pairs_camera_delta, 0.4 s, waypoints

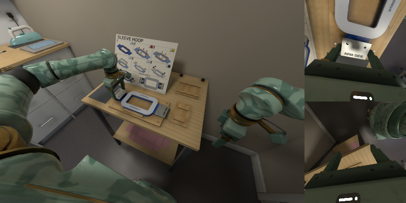R 265 129 397, 0 67 75, -64 57 -51, 88. L -200 -53 612, 0 66 75, -41 69 -60, 79. Base. Head 23 48. Camera 472, 0 -66 -75

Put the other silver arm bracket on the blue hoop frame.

R: position x=+0 y=+0 z=+0 | L: position x=+0 y=+10 z=+12 rotation rx=+0.0 ry=+0.0 rz=+0.1 grip=-9 | base forward=+0 left=+0 turn_left=+0.0
